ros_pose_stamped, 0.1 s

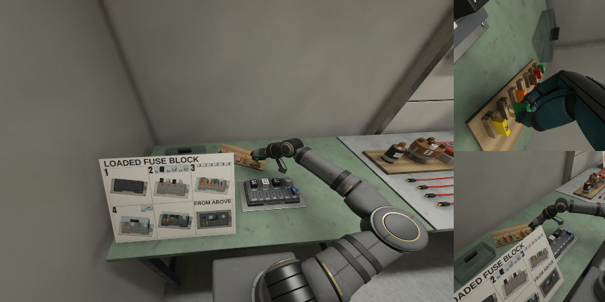R 544 -49 76, 50 -17 -85, 33 94 1, 4, tips 13 32 105, 18 49 105, 3 48 105. Base. Camera 24 151 592, 75 -7 -66, -9 -100 0
pose: {position: {x: 0.5444, y: -0.0487, z: 0.0762}, orientation: {x: 0.164, y: 0.947, z: -0.043, w: 0.274}}
gripper: {position: 0.0043}
thumb: {thumb_x: 0.0129, thumb_y: 0.0319, thumb_z: 0.1046}
index: {index_x: 0.0180, index_y: 0.0491, index_z: 0.1053}
middle: {middle_x: 0.0033, middle_y: 0.0484, middle_z: 0.1054}
base: {forward: 0.0000, left: 0.0000, turn_left: 0.000}

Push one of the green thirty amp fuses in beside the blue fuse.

pose: {position: {x: 0.4920, y: -0.0724, z: 0.0980}, orientation: {x: 0.119, y: 0.954, z: -0.026, w: 0.276}}
gripper: {position: 0.0000}
thumb: {thumb_x: 0.0145, thumb_y: 0.0443, thumb_z: 0.0999}
index: {index_x: 0.0176, index_y: 0.0427, index_z: 0.1032}
middle: {middle_x: 0.0036, middle_y: 0.0433, middle_z: 0.1033}
base: {forward: 0.0001, left: 0.0000, turn_left: 0.000}
